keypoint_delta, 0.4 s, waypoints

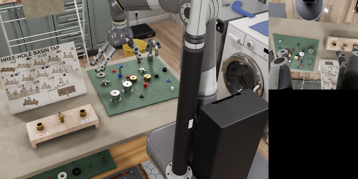R -70 710 1127, 0 100 0, -89 0 -46, 152, tips 0 -93 176, 30 124 157, 0 90 178, -30 124 157. Base. Camera 1054, -1 61 79, 100 2 0

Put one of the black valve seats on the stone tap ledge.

R532595553491500515506499488t500500500i500500500m500500500r500500500 B500500500
